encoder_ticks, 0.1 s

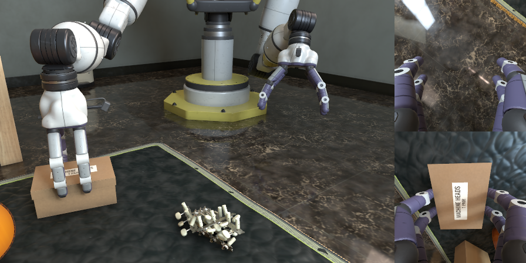R joints 62 19 -12 54 22 -97 -16, 928 -547 90, -1 0 -100, 97 25 -1, 139, tips 29 -82 235, 29 83 235, -29 83 235, -29 -82 234. L joints 10 -14 -7 132 -6 -102 66, 604 198 164, 39 -17 -91, -40 -92 0, 202, tips 29 117 235, 29 -117 235, -29 -117 235, -29 117 235. Torso joints 111. Camera 1743 -287 505, -93 9 -35, 10 99 0
2752,2269,1909,2666,2304,941,1862,139,29,-82,235,29,83,235,-29,83,235,-29,-82,234,2162,1887,1971,3552,1980,883,2798,202,29,117,235,29,-117,235,-29,-117,235,-29,117,235,111

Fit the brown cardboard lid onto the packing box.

2750,2267,1908,2655,2302,953,1860,124,29,-64,235,29,53,235,-29,53,235,-29,-50,233,2163,1887,1971,3551,1979,882,2798,202,29,117,235,29,-117,234,-29,-117,234,-29,117,234,111
